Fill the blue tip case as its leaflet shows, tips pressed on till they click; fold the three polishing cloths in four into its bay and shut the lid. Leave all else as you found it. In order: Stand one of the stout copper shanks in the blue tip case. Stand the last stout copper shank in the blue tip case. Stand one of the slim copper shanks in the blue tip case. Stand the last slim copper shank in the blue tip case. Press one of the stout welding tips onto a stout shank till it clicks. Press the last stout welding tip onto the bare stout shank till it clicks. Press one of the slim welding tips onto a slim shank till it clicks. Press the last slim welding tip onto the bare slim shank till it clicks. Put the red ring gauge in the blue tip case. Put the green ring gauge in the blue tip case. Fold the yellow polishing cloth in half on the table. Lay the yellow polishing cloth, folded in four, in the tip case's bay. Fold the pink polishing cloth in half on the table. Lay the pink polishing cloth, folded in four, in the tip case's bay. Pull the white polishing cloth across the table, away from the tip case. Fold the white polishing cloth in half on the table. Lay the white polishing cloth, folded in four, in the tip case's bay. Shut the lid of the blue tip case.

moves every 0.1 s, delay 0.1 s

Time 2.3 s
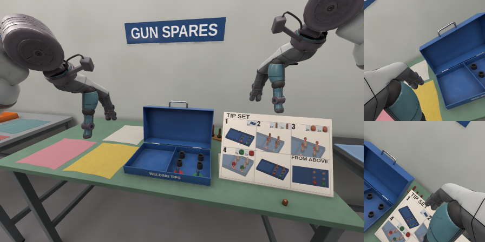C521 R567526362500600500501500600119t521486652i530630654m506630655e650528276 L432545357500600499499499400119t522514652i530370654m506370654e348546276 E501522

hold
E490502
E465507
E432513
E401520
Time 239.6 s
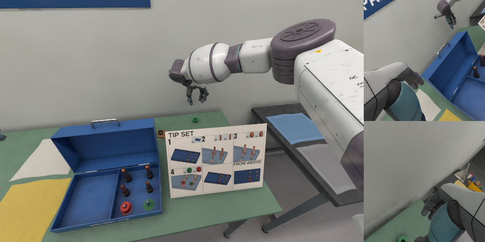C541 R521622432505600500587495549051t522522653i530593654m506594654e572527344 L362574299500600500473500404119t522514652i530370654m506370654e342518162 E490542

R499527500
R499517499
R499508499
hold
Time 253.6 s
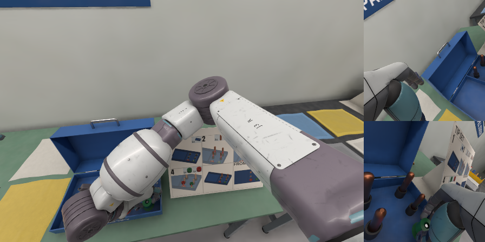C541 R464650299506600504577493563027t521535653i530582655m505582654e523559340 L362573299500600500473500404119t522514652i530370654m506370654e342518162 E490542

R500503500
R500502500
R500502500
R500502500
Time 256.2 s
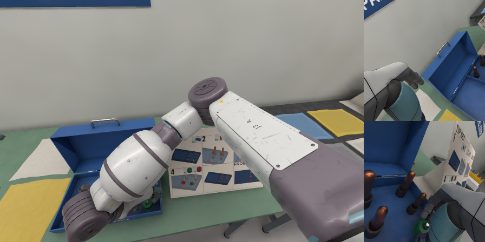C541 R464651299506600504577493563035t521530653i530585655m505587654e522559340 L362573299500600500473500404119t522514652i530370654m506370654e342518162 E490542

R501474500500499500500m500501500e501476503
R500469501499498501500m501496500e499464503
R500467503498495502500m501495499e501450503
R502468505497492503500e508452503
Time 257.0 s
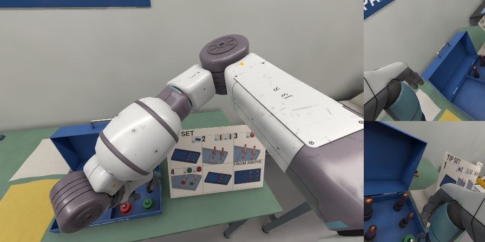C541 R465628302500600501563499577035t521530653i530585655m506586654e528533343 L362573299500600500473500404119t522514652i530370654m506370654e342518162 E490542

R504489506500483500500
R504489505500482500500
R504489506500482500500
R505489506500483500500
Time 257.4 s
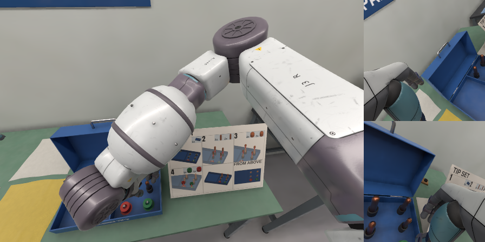C541 R467623304500600500541500591035t521530653i530585655m506586654e535525343 L362573299500600500473500404119t522514652i530370654m506370654e342518162 E490542

R505489506500483500500
R505490506500483500500
R504490506500484500500
R504491505500485501500
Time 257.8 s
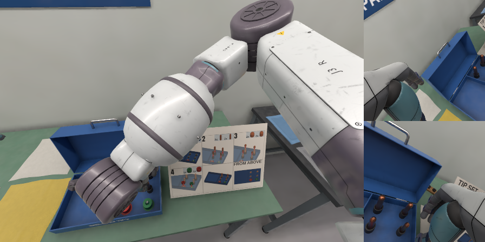C541 R469619307501600500517499599035t521530653i530585655m506586654e544517343 L362573299500600500473500404119t522514652i530370654m506370654e342518162 E490542

R503493504500488501500
R503496503500492500500
R501497502500496500500
hold
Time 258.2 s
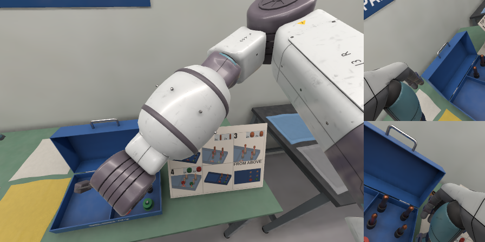C541 R470616309501600501502499600035t521530653i530585655m506586654e551512342 L362573299500600500473500404119t522514652i530370654m506370654e342518162 E490542

hold
hold
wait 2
B499502500
B499504500
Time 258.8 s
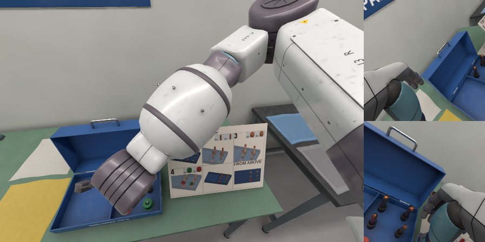C541 R470616309500600501501499600035t521530653i530585655m506586654e552512342 L362573299500600500473500404119t522514652i530370654m506370654e342518162 E490542

B498507500
B497509500
B497511500
B496513500
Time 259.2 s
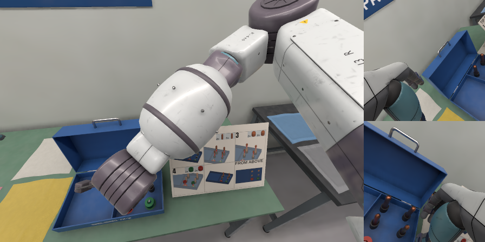C541 R470616309500600500501500600035t521530653i530585655m506586654e552512342 L362573299500600500473500404119t522514652i530370654m506370654e342518162 E490542

B495515500
B495518500
B494520500
B493521500
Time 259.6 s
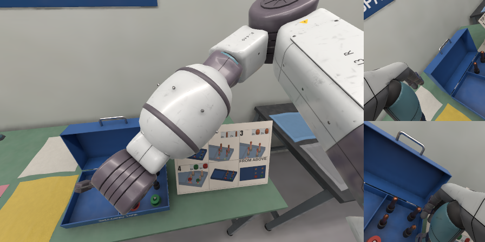C541 R470616309500600500501500600035t521530653i530585655m506586654e552512342 L362573299500600500473500404119t522514652i530370654m506370654e342518162 E490542

B493523500
B493525500
B492527500
B491529500
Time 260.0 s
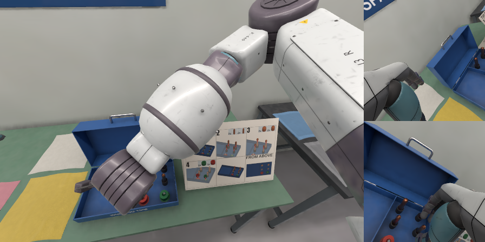C541 R470616309500600501501499600035t521530653i530585655m506586654e552512342 L362573299500600500473500404119t522514652i530370654m506370654e342518162 E490542

B491530500
B490532500
B490533500
B490534500
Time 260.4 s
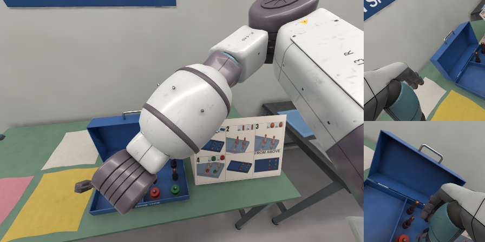C541 R470616309500600500501500600035t521530653i530585655m506586654e551512341 L362573299500600500473500404119t522514652i530370654m506370654e340518161 E490542

B489536500
B489537500
B489538500
B488539501
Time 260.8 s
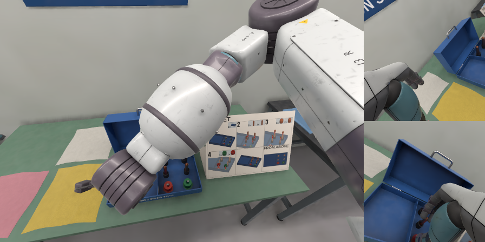C541 R470616309500600500501500600035t521530653i530585655m506586654e552512342 L362573299500600500473500404119t522514652i530370654m506370654e342518162 E490542

B488540501
B488540500
B488540500
B487541500
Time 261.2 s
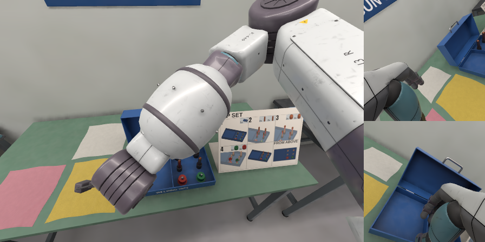C541 R470616309500600501501499600035t521530653i530585655m506586654e552512342 L362573299500600500473500404119t522514652i530370654m506370654e342518162 E490542

B487541500
B487542500
B488542500
B488542500
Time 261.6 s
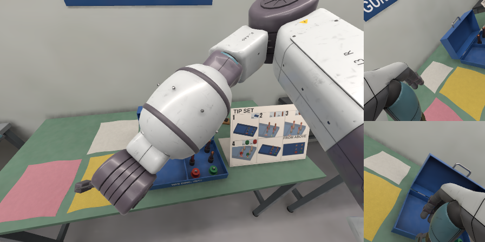C541 R470616309500600501501499600035t521530653i530585655m506586654e550512341 L362573299500600500473500404119t522514652i530370654m506370654e340518161 E490542

B488541500
B487541500
R501500500 B487540500
B488540500
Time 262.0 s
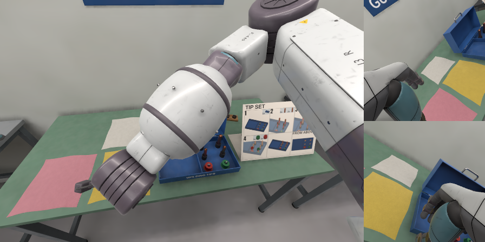C541 R470616309500600500501500600035t521530653i530585655m506586654e552512342 L362573299500600500473500404119t522514652i530370654m506370654e342518161 E490542

B488539500
B488538500
B489537500
B489537500
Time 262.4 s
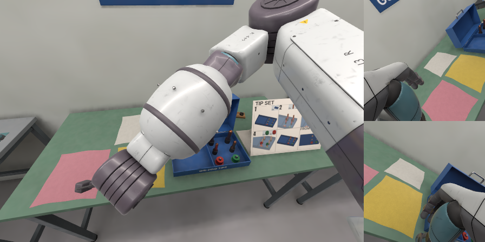C541 R470616309500600501501499600035t521530653i530585655m506586654e553512342 L362573299500600500473500404119t522514652i530370654m506370654e342518162 E490542

B489536500
B490534500
B490532501
B491531501
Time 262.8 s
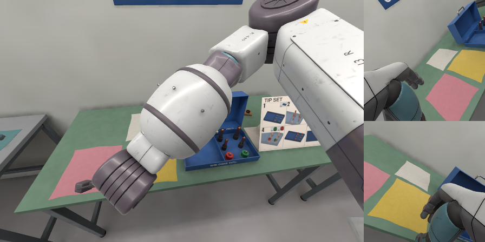C541 R470616309500600501501499600035t521530653i530585655m506586654e553512342 L362573299500600500473500404119t522514652i530370654m506370654e342518162 E490542

B491530500
B491528500
B492526500
B493525500
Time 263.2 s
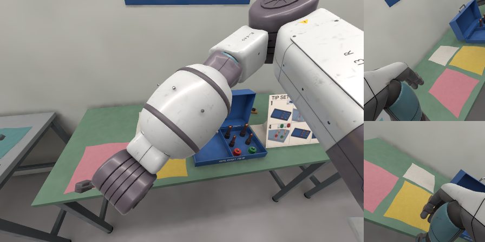C541 R470616309500600501501499600035t521530653i530585655m506586654e551512342 L362573299500600500473500404119t522514652i530370654m506370654e341518161 E490542

B493523500
B494521500
B494519500
B495517500
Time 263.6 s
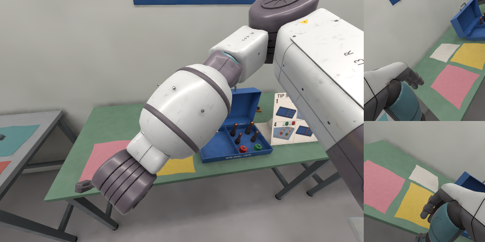C541 R470616309500600501501499600035t521530653i530585655m506586654e553512342 L362573299500600500473500404119t522514652i530370654m506370654e343518162 E490542

B496514500
B496512500
B497510500
B498508500
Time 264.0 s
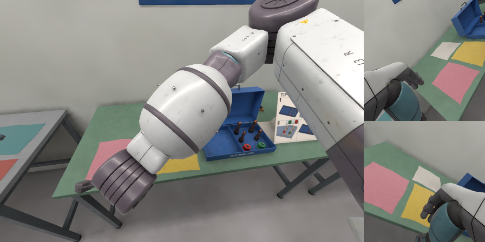C541 R470616309500600501501499600035t521530653i530585655m506586654e552512342 L362573299500600500473500404119t522514652i530370654m506370654e342518162 E490542

B498506500
hold
B499501500
hold
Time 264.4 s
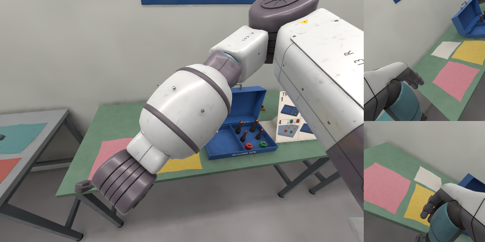C541 R471616309500600501501499600035t521530653i530585655m506586654e553512342 L362573299500600500473500404119t522514652i530370654m506370654e343518162 E490542

hold
hold
hold
E502501
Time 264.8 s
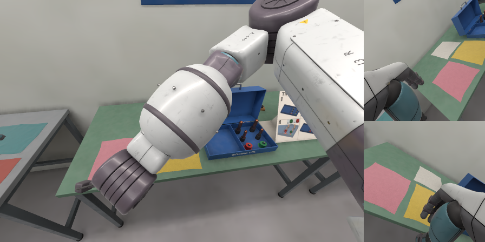C541 R470616309500600501501499600035t521530653i530585655m506586654e552512342 L362573299500600500473500404119t522514652i530370654m506370654e342518162 E490542

E516503
E534507
E543509
E535507
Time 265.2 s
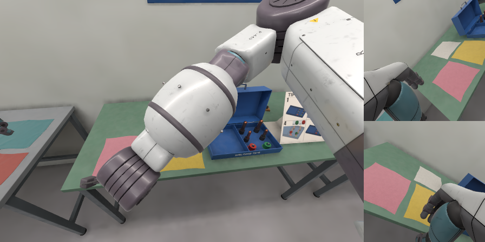C542 R477616311500600500509499600035t521530653i530585655m506586654e561512338 L368573309500600500465500406119t522514652i530370654m506370654e337517174 E495543

hold
hold
hold
hold
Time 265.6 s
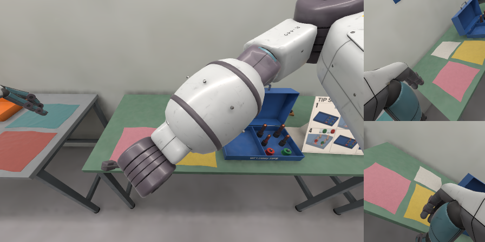C543 R484615313500600500519499598035t521530653i530585655m506586654e571511332 L376573322500600500457500410119t522514652i530370654m506370654e333517191 E500544

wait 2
R502500502t500499500i500501500m500501500 L504502502t500499500i500501500m500501500
R506500504t500496500i500505500m500504500 L509504504500499500500t500496501i500504501m500505500
R512500509500499500500t501492500i500508500m500508500 L518507508t500492501i500507501m500508500
R517500513500498500500t501491500i500509500m500509500 L527510512500498500500t500490501i500510501m500510500
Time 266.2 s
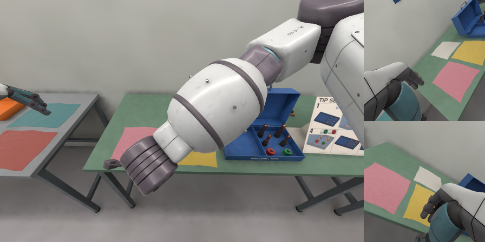C543 R486615314500600500519499598037t521529653i530587655m506587654e573511332 L378574323500600500457500410119t522512652i530372654m506371654e333517192 E500544

R521500516500498500500 L534514516500498500500t500489500i500511500m500511500
R523500518500498500500 L538516517500498500500t500490500i500510500m500511500
R524500519500498500500 L539516518500497500500t499490500i500510500m500511500
R524500519500498501500 L539516518501497500500t500489500i500510500m500511500
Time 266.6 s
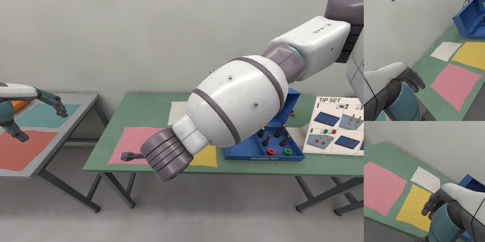C543 R493615320501600500516499599054t522521653i530595655m506596654e585510328 L391579329500600500460500408093t522499653i530386655m506385654e329523203 E500544

R524500519500498501500 L539516518501497500500t500489500i500511500m500511500
R524500518500498500500e533495485 L540516517500497500500t500489500i500510500m500511500
R524500518e530494486 L540516518500498500500t500501500i500499500m500501500
R524500519500498500500 L539517518500498500500t500493500i500504500m500502500
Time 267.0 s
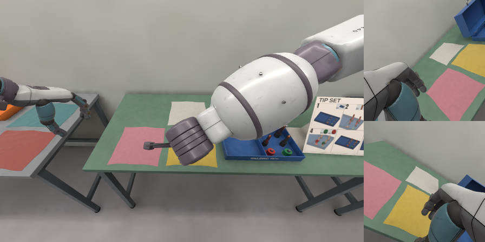C543 R504615328500600500512500599055t522520653i530596655m506596654e600508323 L407586336500600500464500407067t522486653i530399655m506399654e328537222 E500544

R524499519 L539517518501497500500t500501500i500502500m500502500e509537547
R524500518500498500500 L539517517500497500500t500496500i500504500m500505500e512535547
R524500518501498500500 L540515517500498500500m500501500
R524501518500498500500 L539517517500498500500t501486499i500509499m500504499
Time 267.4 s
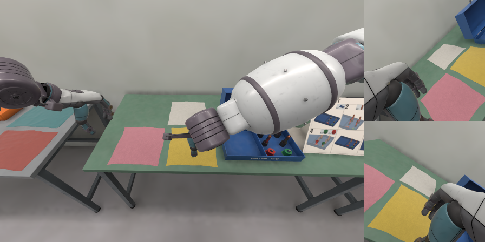C543 R514615336500600500510500600055t522520653i530596655m506596654e613507316 L424593344500600500468500405062t521484653i530402655m506402655e331553242 E500544

R523500519500498501500 L539516518501497500500t500499500i500502500m500501500
R523501519500498501500e530512481 L539516518501497500500t499500500i500501500
R521505519500497500500e529520484 L540517517500497501500t499504500
R519508519500497500500e523518486 L540518517500497501500i500499500e527527541
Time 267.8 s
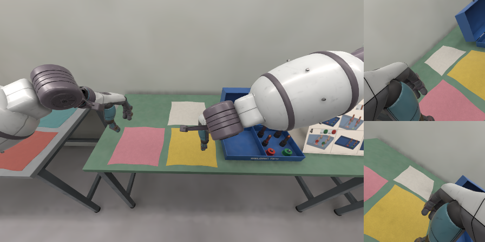C543 R523616344500600500506500600055t522520653i530596655m506596654e625510308 L441600352501600500471500404054t522479653i530405655m506404654e340568261 E500544

R516512519500497500500e517515490 L538520516
R513513521501497500500e515519492 L536521515501498500500m500501500
R511519520501496500500e514527494 L535527512500497500500
R510519520501496501500e510523495 L535527512501497500500
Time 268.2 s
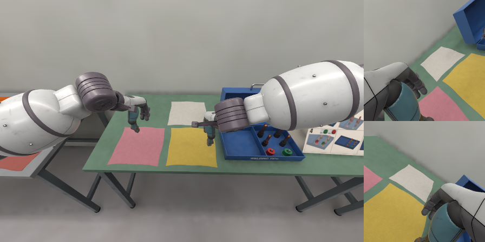C543 R530620353501600499502501600055t522520653i530596655m506596654e633518304 L457608359500600499475500403055t521480653i530404655m506404654e352579277 E500544

R510521520500496501500e505515498 L535529512501497500500
R509519521500496501500 L535528512501497500500
R509520520500496500500 L534529511500497500500
R508519519501496500500e505520498 L534527511500497500500
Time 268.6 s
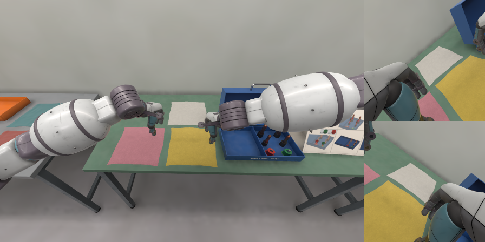C543 R534629361500600499496501600055t522520653i530596655m506596654e636524303 L471620364500600500480500402055t521480653i530404655m506405654e364590287 E500544

R506522514e506527498 L533528511501497500500
R506526510501498501500 L531530510501497500500
R504527507 L525534507
R502527503 L516537505500499500500
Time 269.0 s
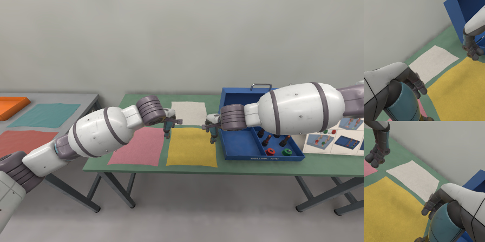C543 R537638368500600500491500600055t522520653i530596655m506596654e637533303 L485632369500600500484500401055t521480653i530404655m506405654e378599294 E500544

R500526501 L507537502e507515495
R499523500 L502534501e502511493
R500516500 L500525500e500508493
R500510499 L500516499e500506495
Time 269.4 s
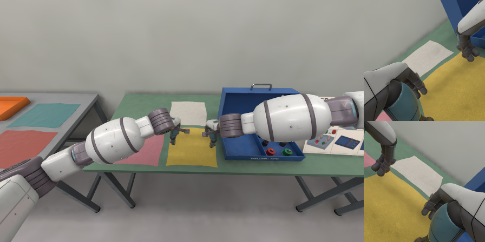C543 R538650369500600500491500600055t522520653i530596655m506596654e635541304 L490648370500600499485499401055t521480653i530404655m506405654e383606293 E500544

L500507500e499503497
hold
hold
R500501500
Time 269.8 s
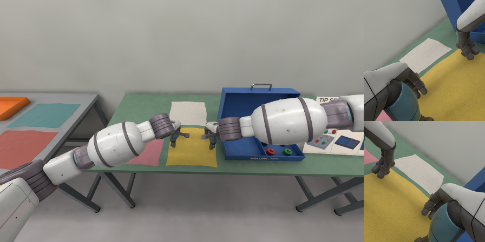C543 R538651369500600500491500600055t522520653i530596655m506596654e635541305 L490651370500600500485500401055t521480653i530404655m506405654e383607292 E500544

hold
hold
R500501500 L500501500
R500502500 L500502500
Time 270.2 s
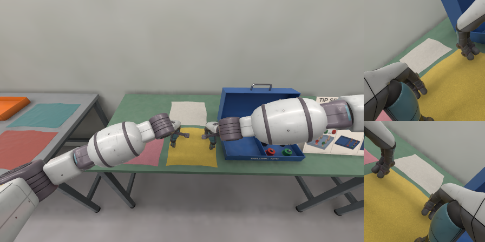C543 R538651369500600500491500600055t522520653i530596655m506596654e635541305 L490651370500600500485500401055t521480653i530404655m506405654e383607292 E500544

R500503500 L500503500
R500503500 L500503500
R500503500 L500503500
R500503500 L500503500
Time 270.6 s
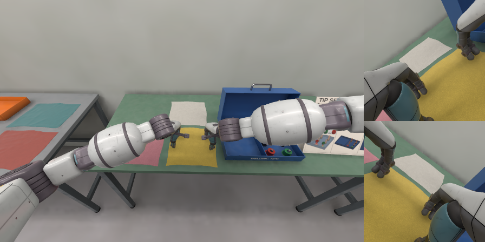C543 R538653369500600500491500600055t522520653i530596655m506596654e635542305 L490652370500600500485500401055t521480653i530404655m506405654e383607292 E500544

R500503500 L500504500
R500503500 L500504499
R500503501 L500503499
R500503501 L500503500
